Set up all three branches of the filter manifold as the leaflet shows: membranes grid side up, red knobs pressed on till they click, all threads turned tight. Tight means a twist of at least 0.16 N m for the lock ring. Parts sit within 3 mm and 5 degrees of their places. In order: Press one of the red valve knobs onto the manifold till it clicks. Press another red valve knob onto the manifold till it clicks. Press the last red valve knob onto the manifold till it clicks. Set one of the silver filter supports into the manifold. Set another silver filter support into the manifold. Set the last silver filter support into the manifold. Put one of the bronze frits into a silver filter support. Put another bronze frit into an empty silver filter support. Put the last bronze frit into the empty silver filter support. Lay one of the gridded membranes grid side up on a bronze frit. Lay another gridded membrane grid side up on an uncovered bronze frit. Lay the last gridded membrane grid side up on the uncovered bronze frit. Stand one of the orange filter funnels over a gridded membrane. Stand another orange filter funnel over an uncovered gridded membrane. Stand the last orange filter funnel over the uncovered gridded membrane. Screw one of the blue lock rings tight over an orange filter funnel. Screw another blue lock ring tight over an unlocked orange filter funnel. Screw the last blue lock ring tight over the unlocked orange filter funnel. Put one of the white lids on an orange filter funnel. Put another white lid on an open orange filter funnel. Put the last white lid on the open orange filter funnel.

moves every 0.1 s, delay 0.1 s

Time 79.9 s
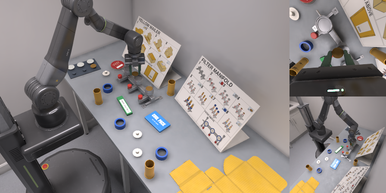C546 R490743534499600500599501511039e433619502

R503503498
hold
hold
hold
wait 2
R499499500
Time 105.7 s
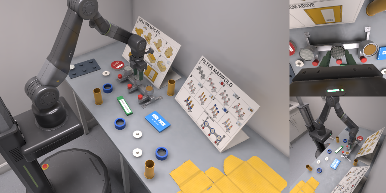C546 R492749534500600500559500419046e436622504

hold
R499499499501500500512
hold
hold
hold
R499498500
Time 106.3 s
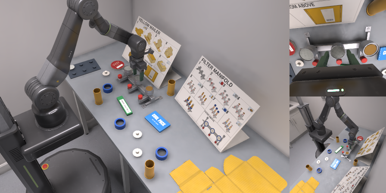C546 R492749534500600501559501419058e436622504

R497493501
R491487503
R476487509
R462491515
R454497519
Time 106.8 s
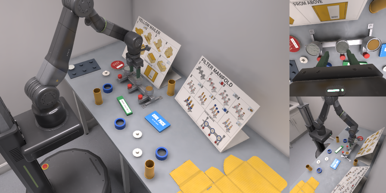C546 R485744537500600501559501419058e432619503

R451501520
R450503520500500500500
R450505520
R451505520
R451505520
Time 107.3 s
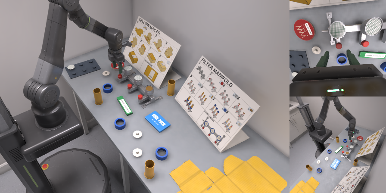C546 R456746549500600500559500419058e414615509

R450506519
R451506519
R451506519
R451505520
R451505520
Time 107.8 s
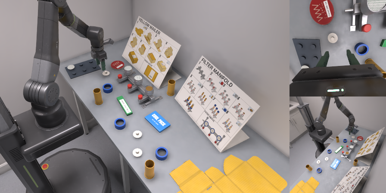C546 R431749559500600500559500419058e403615514

R451506519
R451506519
R451505519
R452506519
R452507519
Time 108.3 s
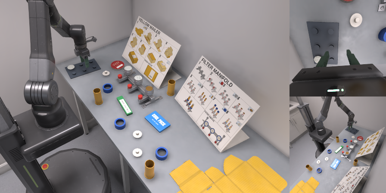C546 R402753571501600500559500419058e385618521

R453510519
R455512518
R463515514
R473517510
R486514506
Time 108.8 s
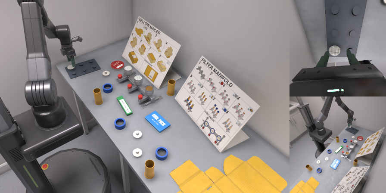C546 R380761580500600500559500419058e372625529

R496509502
R500504499
R500501499
hold
hold
hold
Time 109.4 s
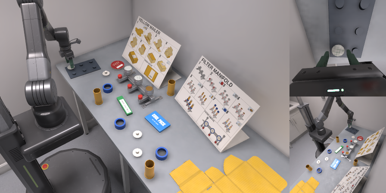C546 R379764580500600500559500419058e371627531

hold
R501499499
hold
R501499498
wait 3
R500505499
R500510499
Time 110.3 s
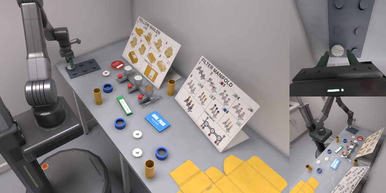C546 R379764580500600500559500419058e371627530

R500511499
R500508500
hold
hold
hold
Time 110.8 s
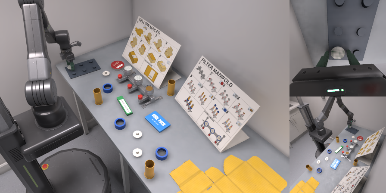C546 R379768580500600500559500419058e371630533

R500500499500500500487
hold
hold
hold
hold
R501499499
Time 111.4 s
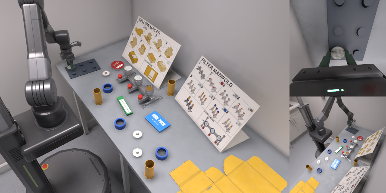C546 R379768580500600500559500419046e370630533

R501494498
R502486498
R510477494
R524471486
R536473480
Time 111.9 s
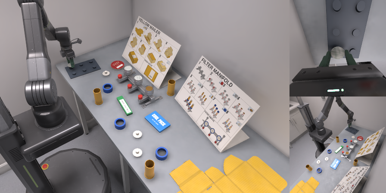C546 R384759578500600500559500419046e374623527

R542480476
R545486475
R547490474
R548493474
R548494473
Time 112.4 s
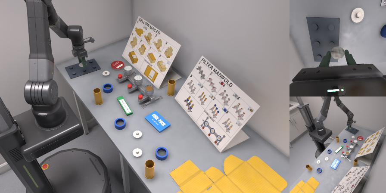C546 R406752566500600501559501419046e386616519

R547494473
R547494473
R547494474
R548494474
R548494473
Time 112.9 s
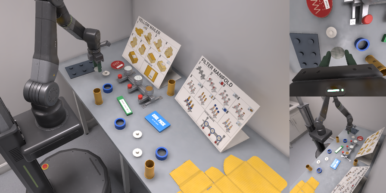C546 R435749551499600501559501419046e404613510

R547494473
R547494473
R547494474
R547494474
R547495474
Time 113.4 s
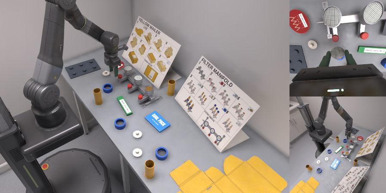C546 R461746536499600501559501419046e417613503

R547495474
R547494473
R547493473
R547494474
R547496474
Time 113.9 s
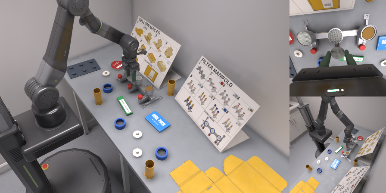C546 R487743522499600501559501419046e431615496

R546496474
R541498477
R533500481
R521503487
R510504493
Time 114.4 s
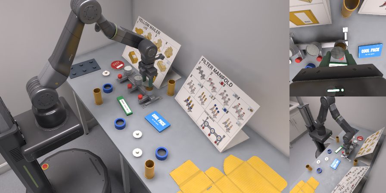C546 R507743511499600501559501419046e443621491

R503504498
hold
hold
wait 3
R498499500
R498499501
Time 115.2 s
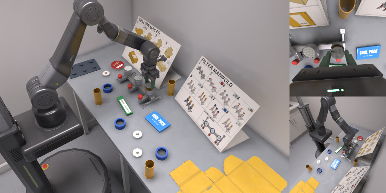C546 R508744511500600500559500419046e444621492

hold
hold
hold
R499505499
R499510499
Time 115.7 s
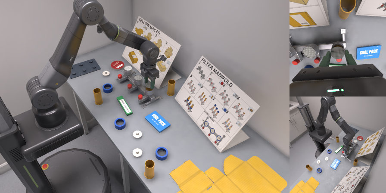C546 R508744511500600500559500419046e444621492

R500511499
R500508499
hold
R499500500
hold
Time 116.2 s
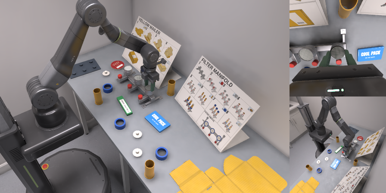C546 R508749511500600500559500419046e446624493

hold
R499499500500500499516
hold
R499499500500500500500
hold
hold
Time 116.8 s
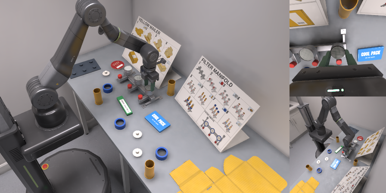C546 R508749511500600500559500419059e446623493

hold
R499498499
R499493496
R499487491
R499484476
R498486461
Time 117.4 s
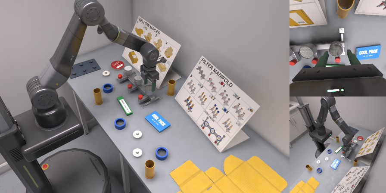C546 R508744506500600500559500419062e444621489

R498490451
R499494448
R499497448
R498498448
R498498448
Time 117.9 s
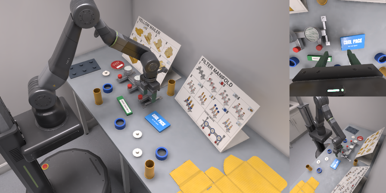C546 R508741479500600501559501419062e444616475

R498499448
R499499448
R498499448499500500500
R498498448
R498498448
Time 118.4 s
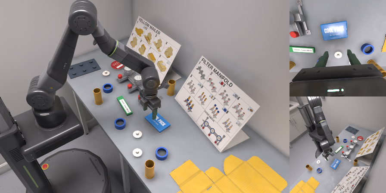C546 R508741453500600501559500419062e445615464

R498499448
R498499448
R499499448
R498499449
R498499449
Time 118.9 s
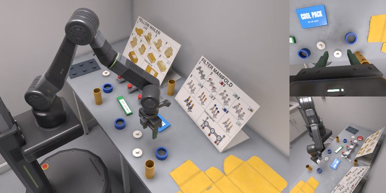C546 R508741421500600501559500419062e447617446

R498499449
R498500449
R498502452
R498503461
R499504471
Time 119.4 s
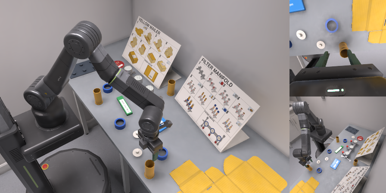C546 R507742397500600501559500419062e449620435

R499505484
R499505494
R499503499
hold
hold
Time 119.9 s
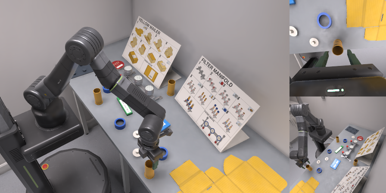C546 R507744390500600500559500419062e451623430

hold
hold
hold
R500499501
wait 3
R499505500
R499511501
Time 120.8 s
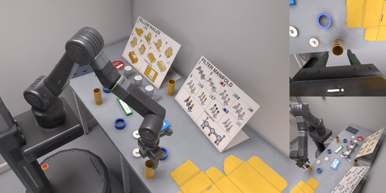C546 R508745390500600500559500419062e451624430

R499516501
R499518501
R499514500
R499508500
hold
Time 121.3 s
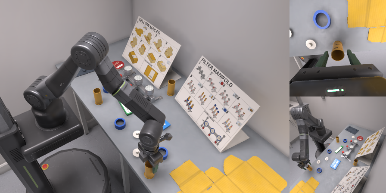C546 R508753390500600500559500419062e455627428

hold
hold
R499500501500500500476
hold
hold
R499499500
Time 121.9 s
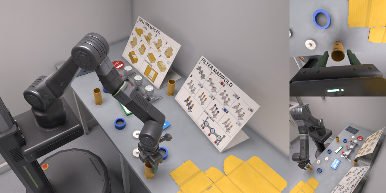C546 R508753391500600500559500419045e455628428

hold
hold
R499494501
R499485502500500500495
R499477511
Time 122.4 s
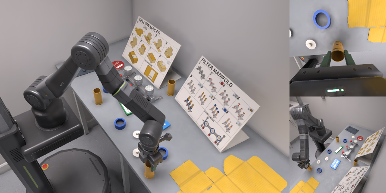C546 R508750391500600500559500419041e454626429

R500470526
R500470540
R499476547
R499484551
R500488553
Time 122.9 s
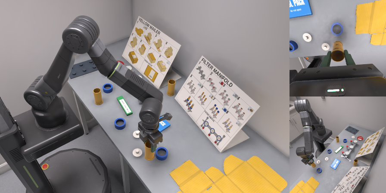C546 R508738409500600500559500419041e447618439

R500489553
R500490553
R500491553
R500491553
R499491554
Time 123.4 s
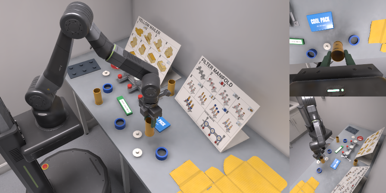C546 R508733438500600500559500419041e442613454

R499491554
R499491553
R499491553
R499491553
R500491553
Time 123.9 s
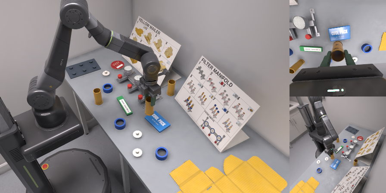C546 R508728470500600500559500419041e436610469

R500491553
R499492553
R499492553
R499493552
R500496546
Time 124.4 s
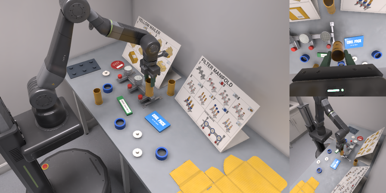C546 R508724496500600500559500419041e435611479

R500498537
R499501525
R499503513
R499503505
hold
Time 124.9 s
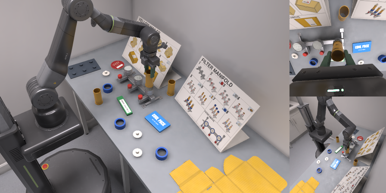C546 R508725512500600500559500419041e435614487

R499500499
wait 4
R499500498
hold
hold
hold
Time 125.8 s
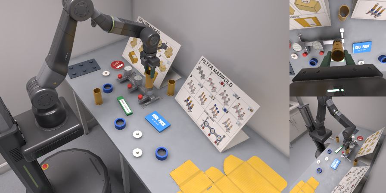C546 R508725511500600500559500419041e435614487

R499506500
R500513500
R500513500
R499509500
hold
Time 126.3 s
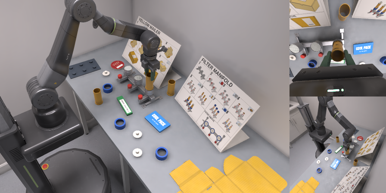C546 R508730511500600500559500419041e438616488

R499501500
hold
hold
R499499499500500499521
hold
R499499500500500500500
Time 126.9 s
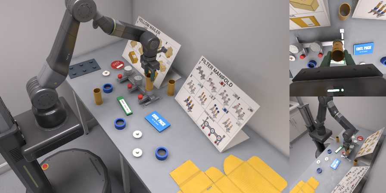C546 R508731511501600500559500419041e438616488

hold
hold
hold
R499498499
R499490499
R501482500
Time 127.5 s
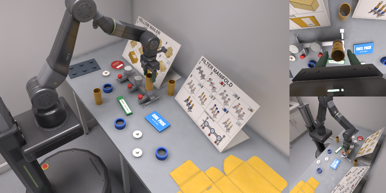C546 R508730511500600500559500419062e437615488

R508478503500499500500
R518479507500497500500
R532487512500494500500
R544497516500492500500
R548508517500491500500
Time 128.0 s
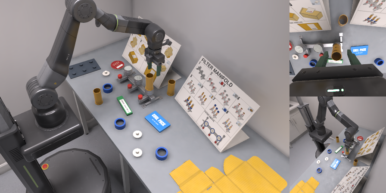C546 R519721515500600500564500423062e444621490

R545516516500490500500
R537527513500490499500
R528537510500492499500
R516538506500494499500
R507532503500496499500
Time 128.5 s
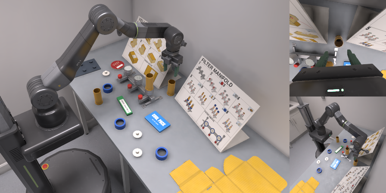C546 R539733523500600500575500434062e458637497

R501521501
R499512500
R499504500
hold
hold
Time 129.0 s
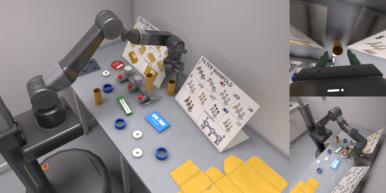C546 R541744523500600500577499437062e462643499

R499505499
R499511499
R499516500
R499518500501500500500
R499514500
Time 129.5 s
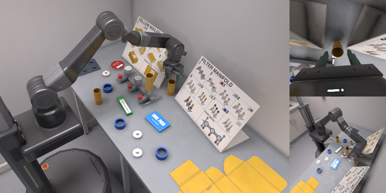C546 R541749523500600500577499437062e464646500

R499508499
hold
R499500500
hold
hold
R499499500500500500476
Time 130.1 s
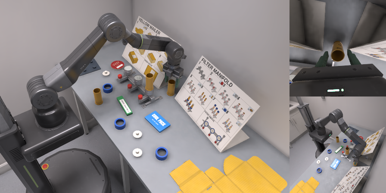C546 R541753523500600500577500437062e464647500

hold
hold
hold
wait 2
R499498499500499500495
R499491499
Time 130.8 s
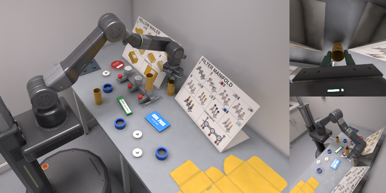C546 R541753523500600500577500437042e464647500

R497482500500498500500
R491470502500495500500
R483461503500491500500
R473460505500488500500
R464466508500487500500
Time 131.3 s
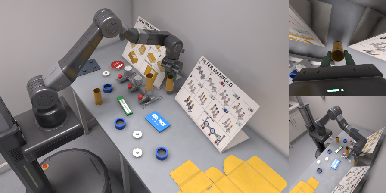C546 R538741524500600500582500443041e459639498

R458473510499486500500
R455479509499485500500
R452484509500485501500
R451486510500486501500
R453488510500488500500
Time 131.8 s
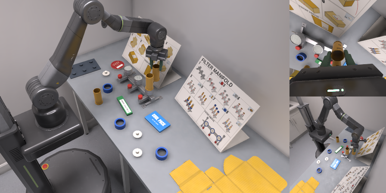C546 R515727529500600500595500467041e441622497

R455491509500489500500
R463495507500492501500
R473498505500496501500
R484502503
R492503501
